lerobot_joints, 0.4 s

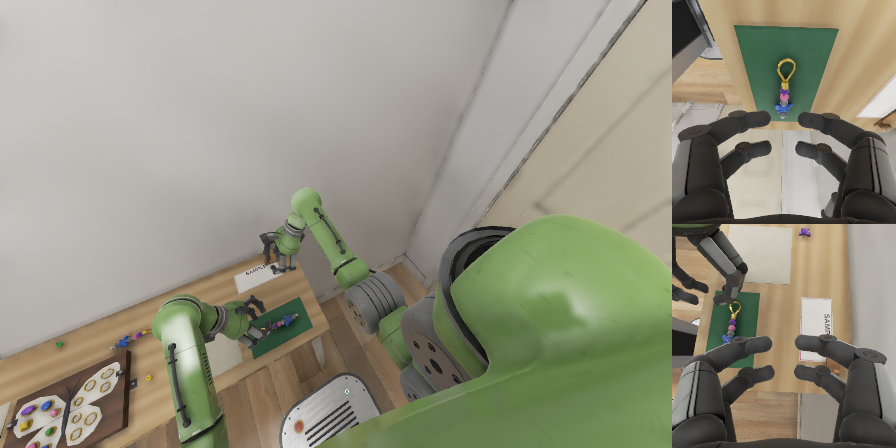R joints -1 -13 81 34 75 -121 46, 520 -52 155, 1 54 -84, 100 4 3, 22, tips 18 -19 130, 18 19 131, -18 19 131, -18 -19 130. L joints -6 -21 36 97 83 -138 -113, 392 43 94, -1 -49 -87, 100 -3 0, 26, tips 18 21 131, 18 -21 131, -18 -21 131, -18 21 131. Torso joints 773. Base. Camera 100 -39 796, 56 -32 -76, -50 -87 0
{"right_j1.pos": -1.3, "right_j2.pos": -13.5, "right_j3.pos": 80.7, "right_j4.pos": 33.9, "right_j5.pos": 75.0, "right_j6.pos": -121.5, "right_j7.pos": 45.8, "right_grip.pos": 17, "right_thumb_x.pos": 18.1, "right_thumb_y.pos": -19.0, "right_thumb_z.pos": 130.0, "right_index_x.pos": 18.4, "right_index_y.pos": 19.0, "right_index_z.pos": 130.6, "right_middle_x.pos": -18.4, "right_middle_y.pos": 18.6, "right_middle_z.pos": 130.7, "right_ring_x.pos": -18.4, "right_ring_y.pos": -18.7, "right_ring_z.pos": 130.4, "left_j1.pos": -5.5, "left_j2.pos": -20.5, "left_j3.pos": 35.8, "left_j4.pos": 97.4, "left_j5.pos": 83.3, "left_j6.pos": -137.6, "left_j7.pos": -112.9, "left_grip.pos": 21, "left_thumb_x.pos": 18.0, "left_thumb_y.pos": 21.0, "left_thumb_z.pos": 131.1, "left_index_x.pos": 18.4, "left_index_y.pos": -21.2, "left_index_z.pos": 130.6, "left_middle_x.pos": -18.4, "left_middle_y.pos": -21.0, "left_middle_z.pos": 130.5, "left_ring_x.pos": -18.4, "left_ring_y.pos": 20.8, "left_ring_z.pos": 130.6, "t1.pos": 772.9, "forward.pos": 0.0, "left.pos": 0.0, "turn_left.pos": 0.0}

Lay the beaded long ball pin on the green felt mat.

{"done": true}
